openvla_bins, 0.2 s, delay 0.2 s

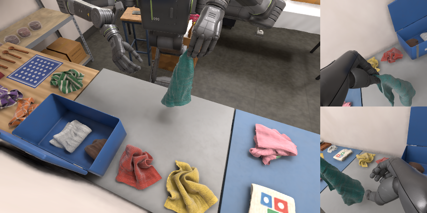R -91 -178 623, 73 47 49, -17 82 -54, 31, tips 15 24 124, 21 70 125, 4 70 125, -13 70 122, -28 72 109. L 106 -186 509, -19 55 81, 32 -75 58, 0, tips 15 -40 126, 20 -53 126, 4 -50 126, -13 -47 122, -28 -49 109. Base. Camera 1514, 0 -54 -84

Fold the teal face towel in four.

130 138 144 123 149 119 82 128 128 128 128 128 128 128 128 128 128 128 128 128 128 128 128 128 128 128 128 128 1 128 128 128 128 128 128 128 128 128 128 128 128 128 128 128 128 128 128
